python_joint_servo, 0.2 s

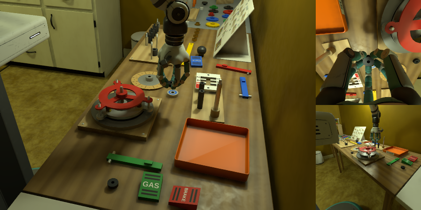R joints -22 47 88 0 46 -100, 616 223 124, -1 0 -100, -53 85 0, 24, tips 0 -21 146, 19 -6 146, 12 16 146, -11 16 145, -18 -6 146. Torso joints 754. Camera 787 -616 613, -21 80 -56, 96 27 2
arm.servo_j([-0.380, 0.817, 1.536, 0.000, 0.795, -1.753])
arm.gripper.move(0.024)
arm.move_thumb(0.000, -0.021, 0.146)
arm.move_index(0.019, -0.006, 0.146)
arm.move_middle(0.012, 0.016, 0.146)
arm.move_ring(-0.011, 0.016, 0.145)
arm.move_little(-0.018, -0.006, 0.146)
torso.move(0.754)

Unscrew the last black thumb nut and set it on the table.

arm.servo_j([-0.393, 0.927, 1.454, 0.003, 0.761, -1.742])
arm.gripper.move(0.009)
arm.move_thumb(0.000, -0.011, 0.141)
arm.move_index(0.006, -0.002, 0.139)
arm.move_middle(0.006, 0.004, 0.139)
arm.move_ring(-0.007, 0.005, 0.140)
arm.move_little(-0.005, -0.001, 0.138)
